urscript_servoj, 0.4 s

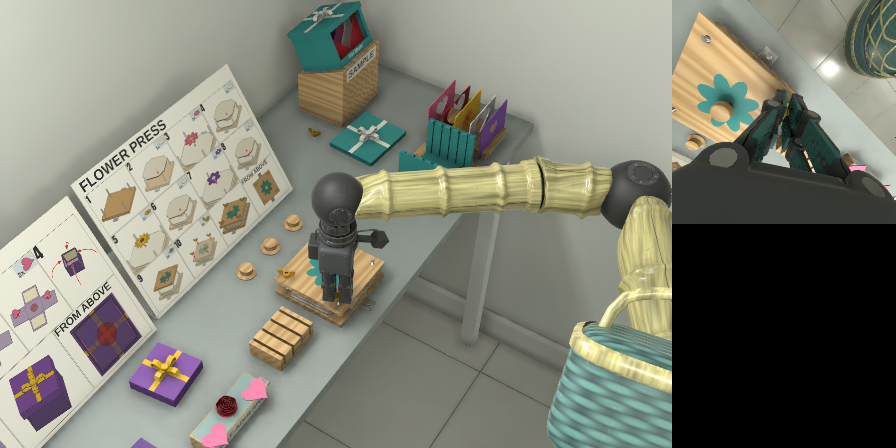R joints 95 38 89 104 94 91 -165, 730 -89 880, 0 0 -100, -78 63 0, 6. Torso joints 520. Base. Camera -182 441 2143, 60 -35 -72, -50 -87 0
servoj([1.6571, 0.6607, 1.5460, 1.8148, 1.6385, 1.5819, -2.8834])
rq_move(241)
set_torso([0.520])
set_base([0.000, 0.000, 0.0000])

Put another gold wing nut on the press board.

servoj([1.6507, 0.6597, 1.5401, 1.8120, 1.6398, 1.5803, -2.8857])
rq_move(255)
set_base([0.000, 0.000, -0.0001])
